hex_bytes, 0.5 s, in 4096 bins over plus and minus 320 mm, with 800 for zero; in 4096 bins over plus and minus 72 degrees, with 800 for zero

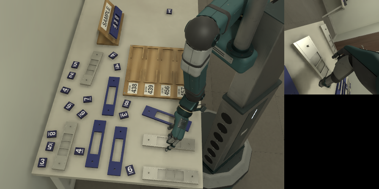R 115 1161 600, -44 89 6, -14 0 -99, 60, tips 15 -4 124, 15 98 125, 6 44 74. Base. Camera 1989, 0 81 58, 100 0 0

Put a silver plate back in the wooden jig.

5B360D8C98E68A9A8D601800800800800800800800800800800800800
